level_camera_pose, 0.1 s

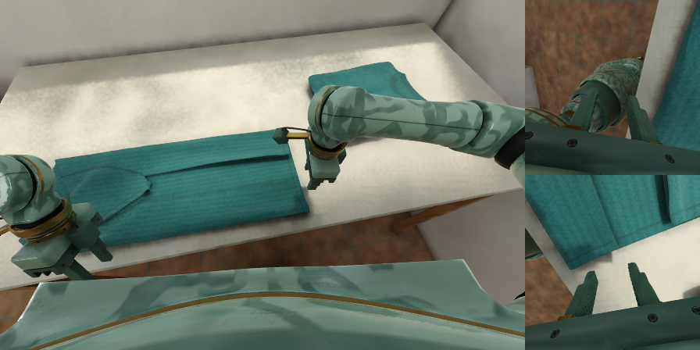R 118 447 233, 0 100 0, -2 0 100, 43. L -318 437 27, 11 89 -44, -6 45 89, 40. Base. Camera 1311, 0 89 47, 100 0 0
R529612308500600500498500600043 L420609257511589456494545589040 B500500500

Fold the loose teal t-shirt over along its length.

R529611307500600500512500599043 L423609267509591460503539592043
